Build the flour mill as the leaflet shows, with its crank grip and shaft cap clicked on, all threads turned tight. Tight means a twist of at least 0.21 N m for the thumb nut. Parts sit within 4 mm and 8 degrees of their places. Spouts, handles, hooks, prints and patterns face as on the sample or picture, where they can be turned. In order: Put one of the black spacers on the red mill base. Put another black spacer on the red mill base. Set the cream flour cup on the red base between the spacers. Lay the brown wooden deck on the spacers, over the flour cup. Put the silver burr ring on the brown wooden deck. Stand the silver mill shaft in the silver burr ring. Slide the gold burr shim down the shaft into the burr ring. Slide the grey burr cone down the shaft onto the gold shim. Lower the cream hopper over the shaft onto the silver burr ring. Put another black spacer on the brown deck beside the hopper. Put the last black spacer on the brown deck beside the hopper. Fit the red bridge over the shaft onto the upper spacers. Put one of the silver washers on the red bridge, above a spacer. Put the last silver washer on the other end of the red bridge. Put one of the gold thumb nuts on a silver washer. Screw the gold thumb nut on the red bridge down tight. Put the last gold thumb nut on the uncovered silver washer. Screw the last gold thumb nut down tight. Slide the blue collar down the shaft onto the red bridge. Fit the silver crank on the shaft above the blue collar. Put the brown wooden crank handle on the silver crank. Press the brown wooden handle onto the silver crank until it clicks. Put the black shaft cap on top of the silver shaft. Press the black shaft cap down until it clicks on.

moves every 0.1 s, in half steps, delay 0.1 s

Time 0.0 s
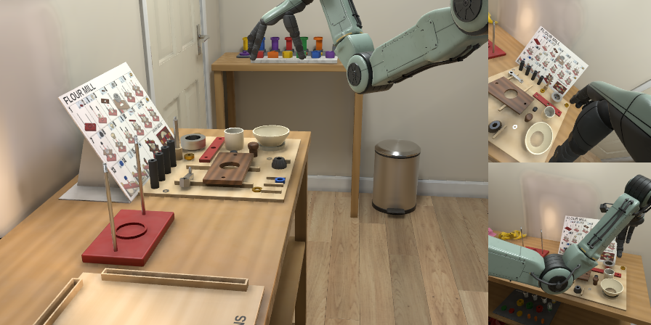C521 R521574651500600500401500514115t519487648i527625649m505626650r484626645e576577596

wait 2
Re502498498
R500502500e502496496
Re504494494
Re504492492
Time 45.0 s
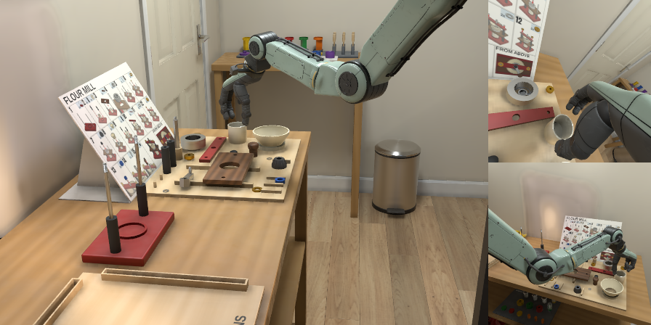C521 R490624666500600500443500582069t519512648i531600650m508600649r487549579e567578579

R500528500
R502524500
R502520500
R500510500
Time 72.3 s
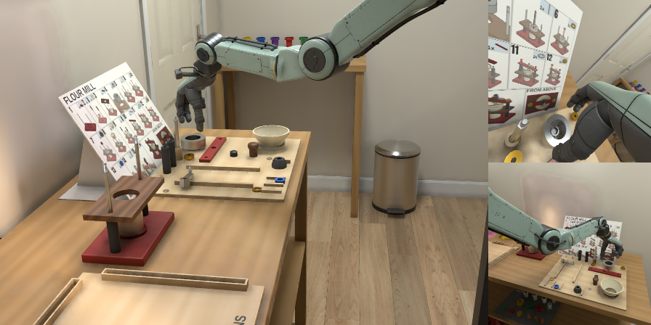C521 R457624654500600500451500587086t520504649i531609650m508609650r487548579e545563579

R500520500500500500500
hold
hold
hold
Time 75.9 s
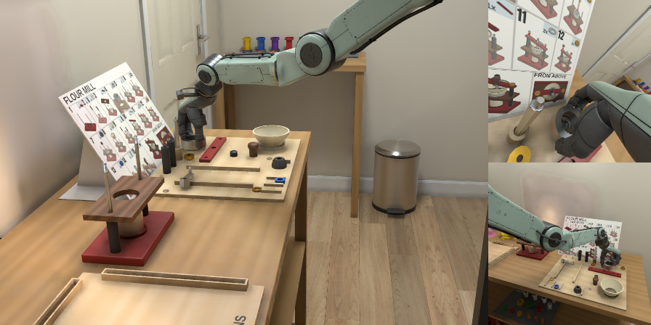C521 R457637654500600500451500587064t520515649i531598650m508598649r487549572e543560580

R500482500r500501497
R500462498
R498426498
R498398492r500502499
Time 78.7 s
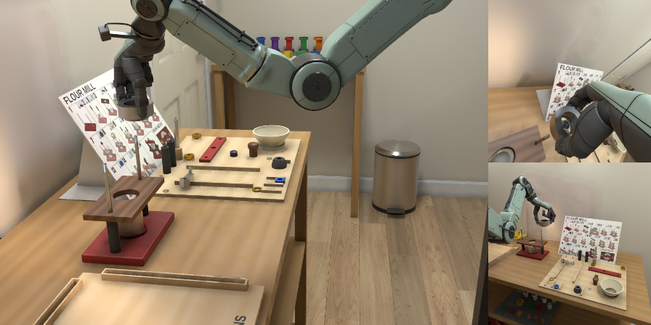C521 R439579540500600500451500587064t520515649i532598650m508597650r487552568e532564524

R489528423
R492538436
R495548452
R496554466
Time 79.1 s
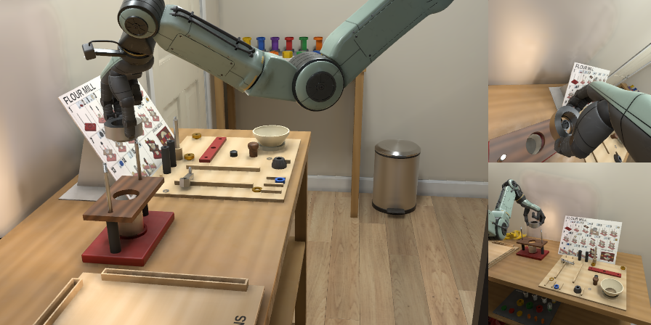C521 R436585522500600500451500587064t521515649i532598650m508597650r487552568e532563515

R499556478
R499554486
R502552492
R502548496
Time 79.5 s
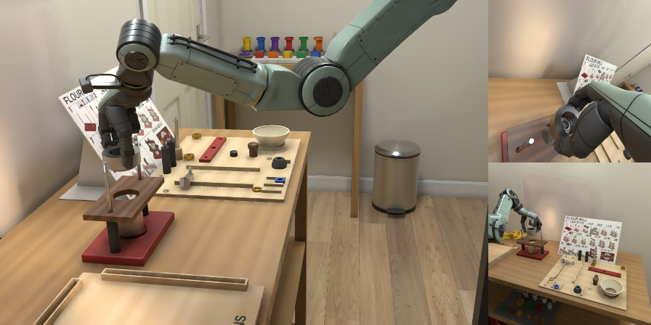C521 R435599517501600500450501587064t521515649i532598650m508597650r487552568e534565513

R502540500t502542489
R502528500
R502514502
hold
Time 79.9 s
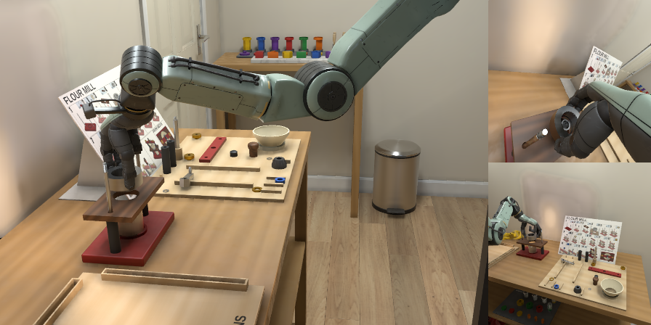C521 R435609516500600499450501587064t521515649i532598650m508597650r487552568e536567513

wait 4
R502494500
hold
hold
R502494500
hold
hold
R502504502502500502500
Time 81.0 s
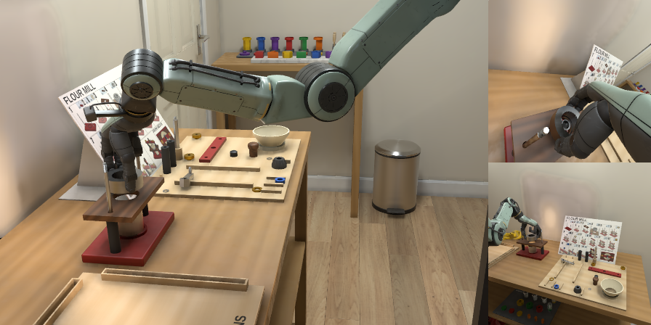C521 R435610516500600499450501587064t521515649i532598650m508597650r487552568e536567513

R502512502
R504514500500500502500t501542490
R500508500
R500504500
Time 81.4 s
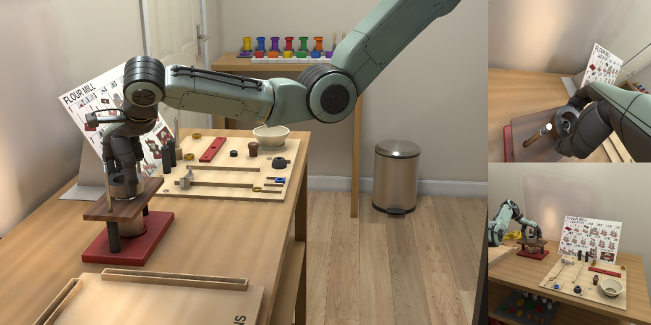C521 R436613516499600500450499587064t520515649i532598650m508597650r487552568e537568514

R502502500
hold
hold
hold
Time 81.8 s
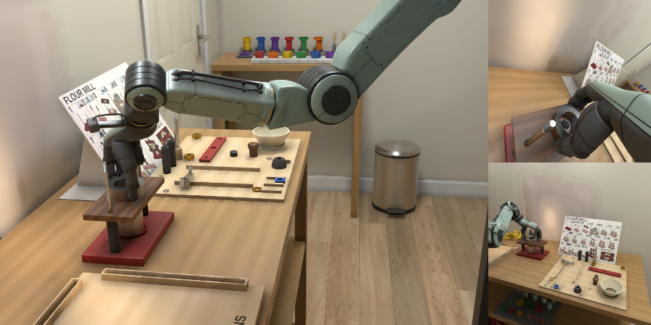C521 R436614516499600500450499587064t519515649i532598650m508597650r487552568e538569514

R500500502t501522497i498489499m500489498
Rt500501500i500499500m500499500
R502498500t500499500i500501500m500501500
hold
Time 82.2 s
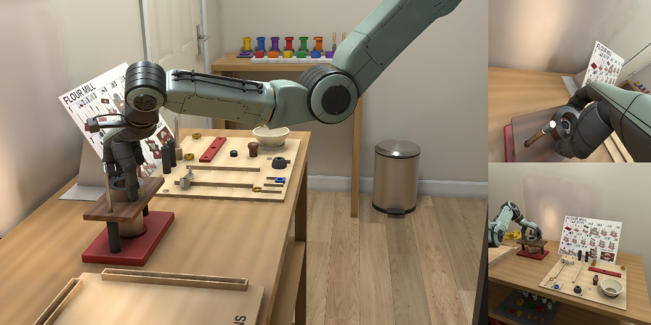C521 R435614516499600500450499587067t519513649i532599650m508598650r487552568e538569514

Rt500501500i500501500m500501500
Rt500500499i500501500m500501500
Rt500496500i500505500m500505500r500500501
Rt500491500i499509500m500509500r500498505
Rt500491500i499510500m500510500r500497508
R500498500t500493500i499508500m500508500r500497508
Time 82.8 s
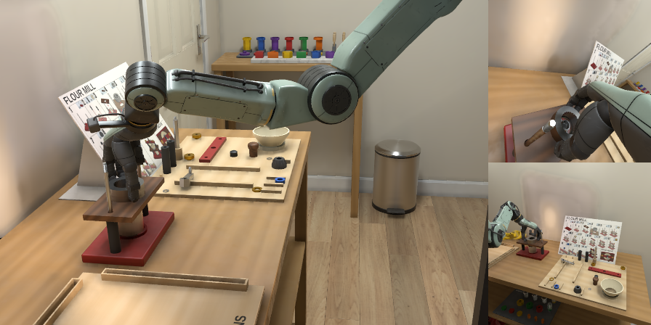C521 R436614516499600500450499587078t519508649i532605650m508605650r487551570e538569514

R500488500t500497500i500503500m500503500r500499506
R500476500t500499500
R500470502t500501500i500498500m500498500r500500502
R500472502i500498500
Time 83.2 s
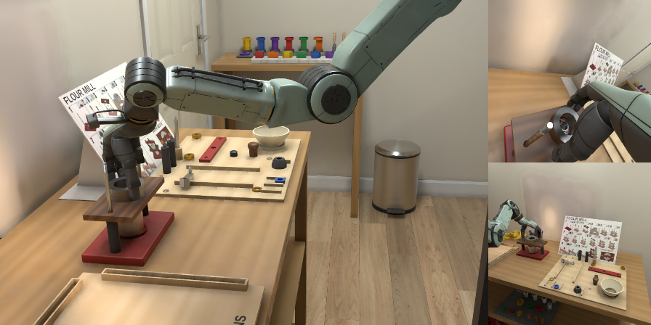C521 R436612516499600500450499587091t519502648i531612650m508612650r487549578e537568514

R500482500
hold
hold
hold
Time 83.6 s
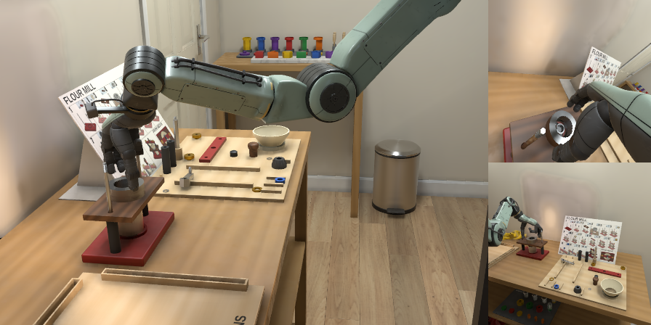C521 R435608516499600500450499587089t519502648i531610650m508610650r487548579e537568513

hold
hold
hold
R500502500
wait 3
Ri499500500m500499500
Rt500497500i497504500m499484496
Rt500491501i493510500m498458479
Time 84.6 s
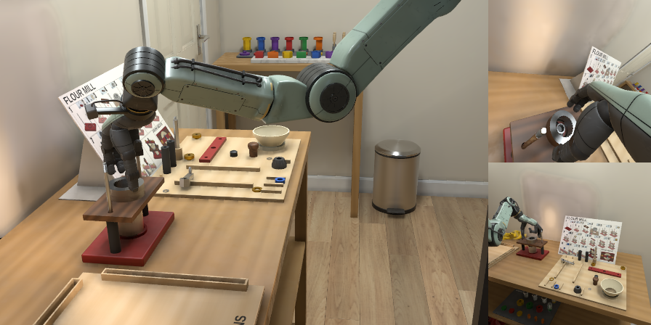C521 R435608516499600500450499587089t519502648i531610650m508610650r487548579e537568513

Rt500487499i492511499m499451457
Rt501489498i493509498m502464447
Ri496505498
Ri498502499
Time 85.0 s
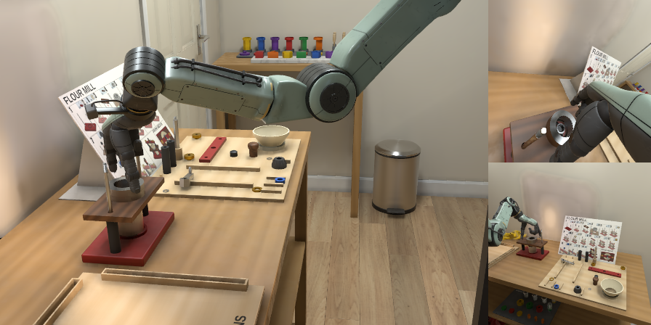C521 R435608516499600500450499587081t519490648i522623649m507556606r487548579e537568513

Rt500499500
Rm500500499
hold
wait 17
R500482500t500507501i499492501
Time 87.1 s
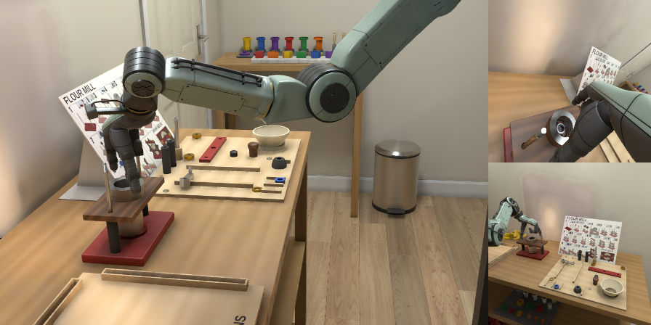C521 R435608516499600500450499587083t519487647i520625648m508552590r487548579e537568513

R500462502t500510501i499489501
R501434512500498500500t500512501i500488501
R504418526500494498500t500511500i500490500
R505422552500488498500t500510500i500490500
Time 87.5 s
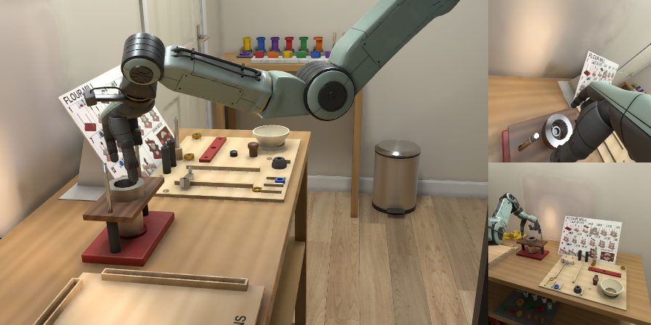C521 R435600517499600500450499587067t520497649i519614650m508552590r487548579e536567514

R509442576500484500500t500510500i500489497
R510472596500480500500t500509496i500489491
R510498604500478498500t500511489i501490486
R510512606500478500500t501510484i502492485
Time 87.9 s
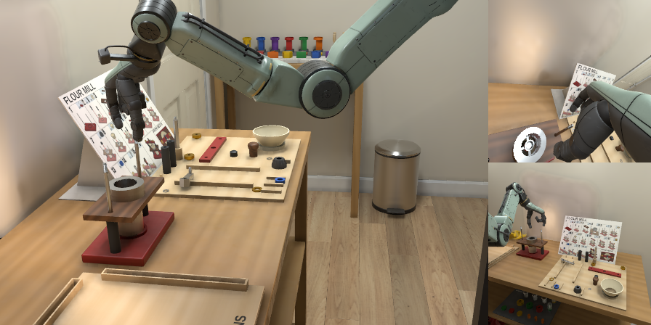C521 R437587533499600500440499580046t520510648i519598646m508552590r487548579e536569522

R510518606500478500500t501506487i502492490
R510520604500478500500t502506491i502491496
R510520604500478500500t501508495i501490499
R512520605500478500500t501510498i501495500
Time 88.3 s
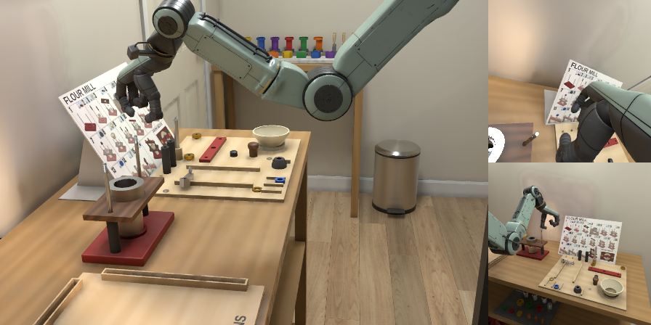C521 R439591556500600500427500568029t521521631i522586631m508552590r487548579e541574535

R512520605500478500500t500509499i500495500
R510520604500478500500i500496500
R510522604502478502500t500501500
R510520604502478502500t500501500
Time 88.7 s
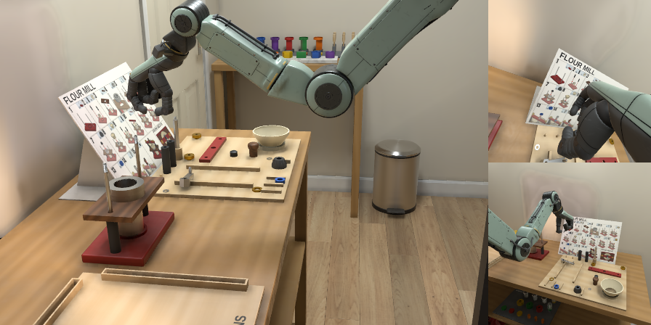C521 R442595579501600499416501554014t522533629i523578631m508552590r487548579e545576548

R512520603500478500500t500502500
R510518604500480500500t500500499i500499499
R510520606500480502500t501503498i501496498m500500498r500500499
R510520604500478502500t500501500i500499500m499500500r500500501
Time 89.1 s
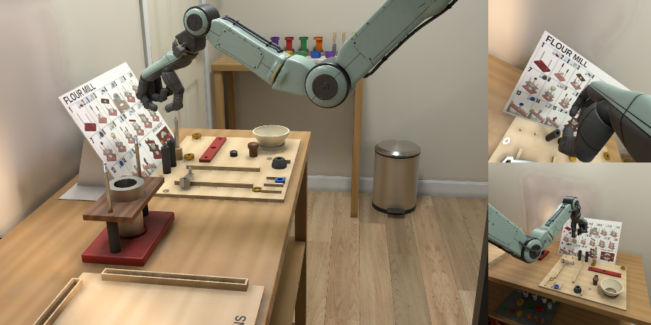C521 R444600602501600500408501539011t522534629i523577630m508552590r487548579e546573561

R510520604500478500500t500502500i500498500m500500499r500500499
R510524596500480500500t500500501i500502501m500500501r500500501
R509526584500482502500
R505530552502488502500
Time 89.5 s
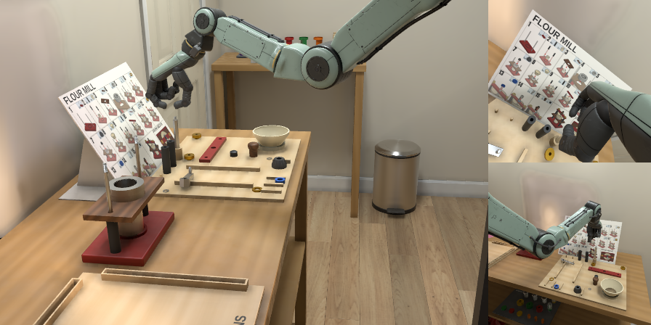C521 R447605625501600499403501523009t522536628i524575630m508552589r487548579e546566575

R503530520502496500500
R500518502
R500506498
hold
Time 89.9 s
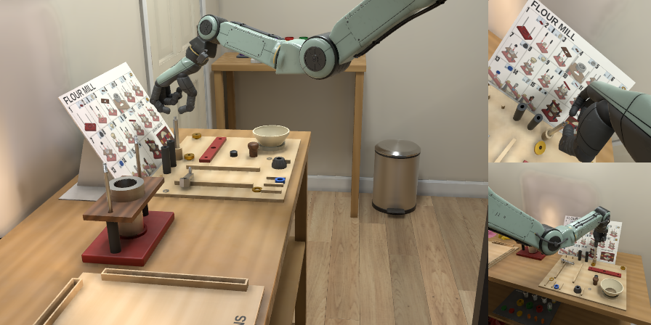C521 R448610632501600500402501518010t522536629i524577630m508552590r487548580e546563580

hold
hold
hold
hold
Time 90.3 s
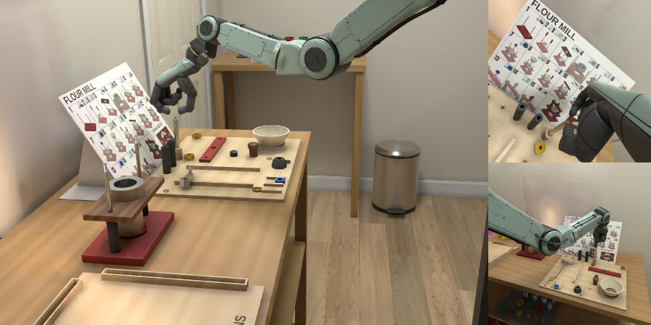C521 R448611632500600500402500518010t522536629i524577630m508552590r487548580e546563580

hold
R500512500
R500526500498500500500
R500534500
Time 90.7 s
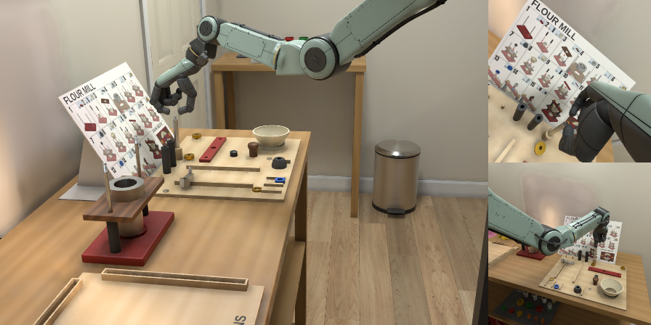C521 R447612632500600500402500518010t522536629i524577630m508552590r487548580e546563580

R500532502
R500530500
R500524500500500500500
R500512500
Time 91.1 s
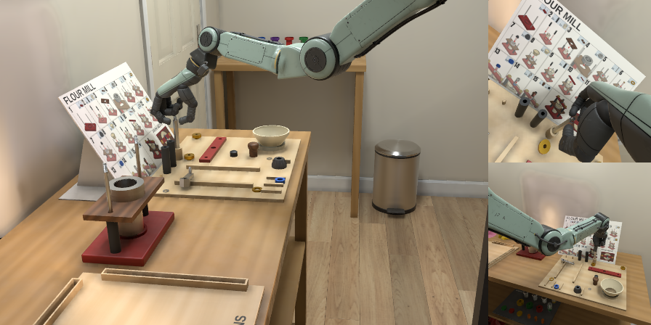C521 R447619632501600499402501518010t522536629i524577630m508552590r487548580e546563580

R500502500
hold
hold
R500500500t500504500i500497500
Rt500505500i500495500
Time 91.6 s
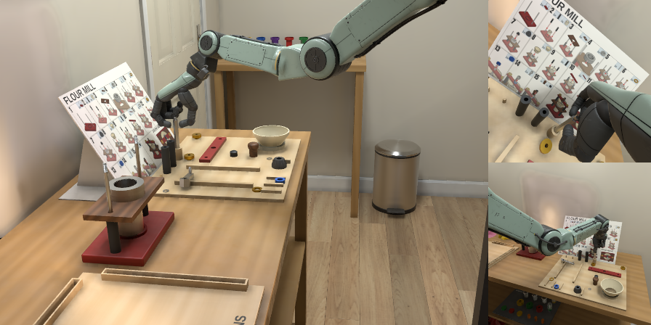C521 R447620632501600499402501518010t522536629i524577630m508552590r487548580e546563580

hold
Ri501495500
Ri501495500
Rt500502500i501495500
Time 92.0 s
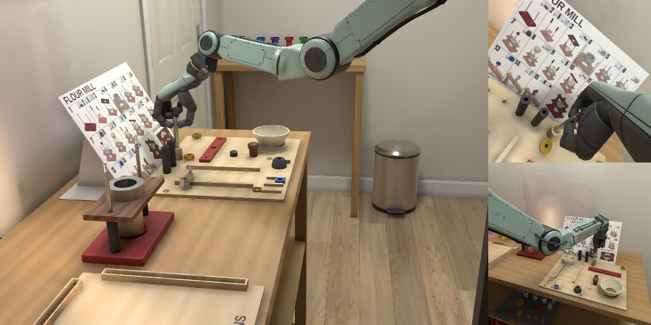C521 R447621632501600499402501518002t522540629i524571631m508552590r487548580e546563580

Rt500499500i499500500
Rt500503498i500497498m500500498r500500498
Rt501507496i501494496m500499496r500500496
Rt501510495i502491495
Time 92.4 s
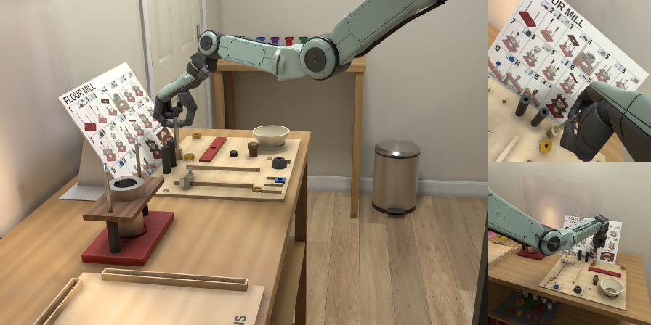C521 R447621632501600499402501518001t522541628i524568630m508552589r487549579e546563580

Rt501509496m500500496r500500496
Rt501510496i502490496m500500496r500500497
Rm500500496r500500497
Rm500500496r500501497
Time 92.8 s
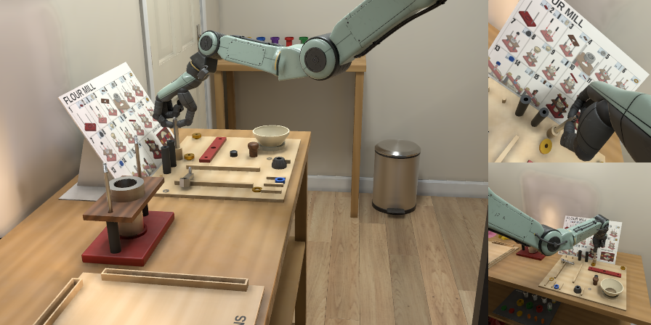C521 R447621632500600499402501518000t523542628i525568631m508552583r487549574e546563580

Ri501490495m500500496r500501497
R502492500
R502476500m500501497r500501497
R500448500
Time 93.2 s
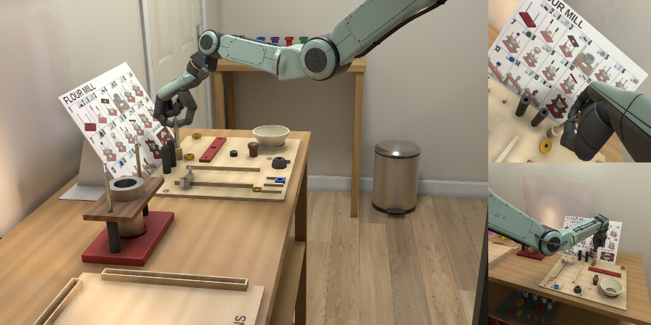C521 R448619632501600499402501518000t523542628i524568631m508552579r487550571e546563580

R498420498
R493404488m500501498r500501498
R484404473
R471422450
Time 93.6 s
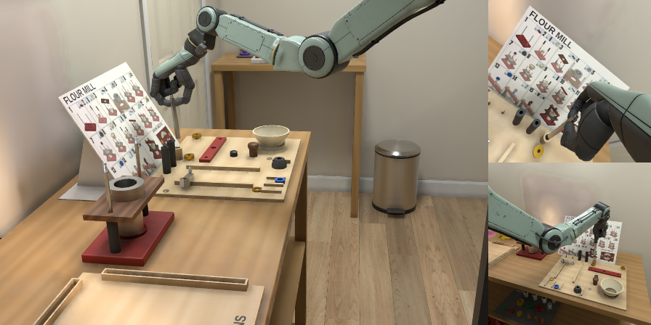C521 R446602630500600500402500518000t522542628i524568631m508553576r487551568e545562580

R456446429
R449464417
R446474411
R448480409500498500500
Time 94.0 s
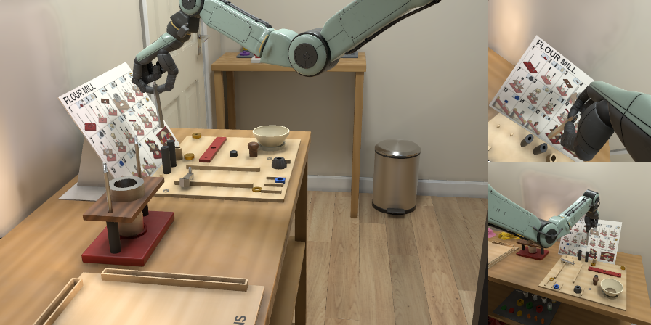C521 R437591615501600499402501518000t522542628i524568631m508554575r487551567e539560574

R452482409
R456480407
R462480404
R472480402
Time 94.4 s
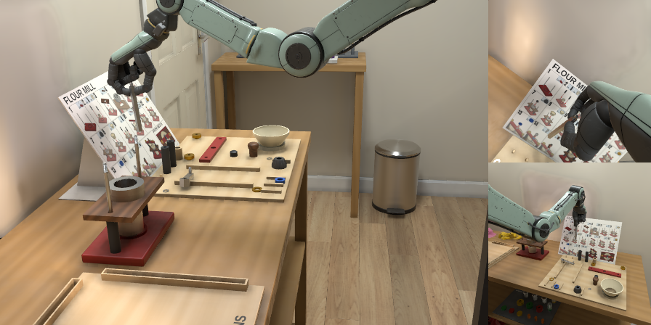C521 R426587594501600500402501517000t522542628i524568631m508554575r487551567e532558565

R482482397
R492482396500498502500
R502482398
R510482397
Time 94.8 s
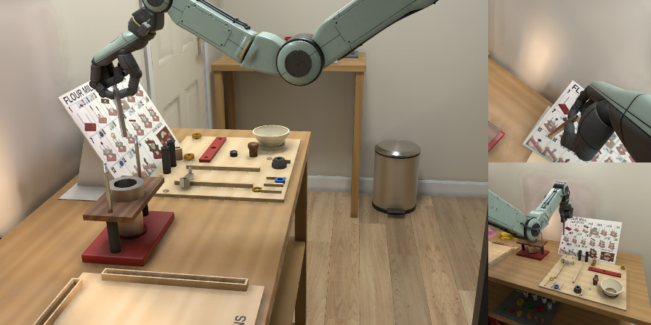C521 R423583571500600500401500517000t522542628i524568631m508554575r487551567e530559553

R518482399
R522482400
R526484400
R528484400
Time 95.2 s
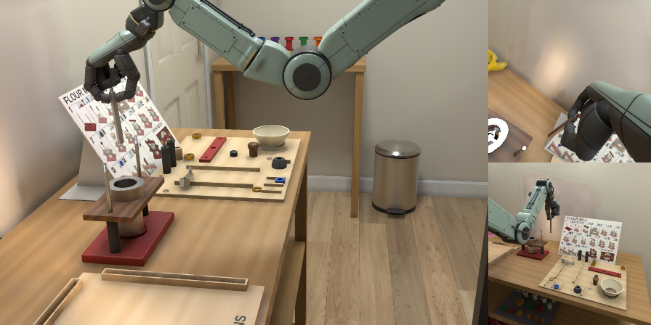C521 R426579549499600500401499517000t522542628i524568631m508554575r487551567e531564542

R528484400
R526490402
R525500410
R522518431
